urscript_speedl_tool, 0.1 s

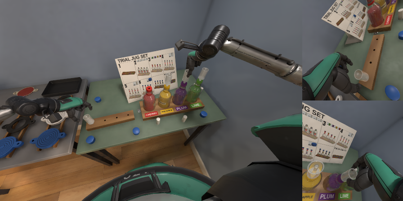R 196 313 448, 0 100 3, 11 -3 99, 16, tips 14 24 124, 15 66 125, 7 45 62, -10 43 56, -22 42 51. L -342 458 277, 0 100 1, -45 1 -89, 43, tips 15 -7 124, 14 -86 126, 6 -44 74, -10 -40 66, -21 -39 60. Base. Head -14 48. Camera 573, 1 78 63, 100 -1 0

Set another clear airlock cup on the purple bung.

speedl(in_tool([0.000, 0.001, 0.023, 0.00, 0.00, 0.00]), a=5) # right
rq_move(253) # right
set_thumb([0.000, 0.000, 0.000]) # right
set_index([0.000, 0.000, 0.000]) # right
set_middle([0.000, 0.000, 0.000]) # right
set_ring([0.000, 0.000, 0.000]) # right
set_little([0.000, 0.000, 0.000]) # right
speedl(in_tool([0.000, 0.000, 0.000, 0.00, 0.00, 0.00]), a=5) # left
rq_move(140) # left
set_thumb([0.000, 0.000, 0.000]) # left
set_index([0.000, 0.000, 0.000]) # left
set_middle([0.000, 0.000, 0.000]) # left
set_ring([0.000, 0.000, 0.000]) # left
set_little([0.000, 0.000, 0.000]) # left
set_base([0.000, 0.000, 0.00])
set_head([0.00, 0.00])
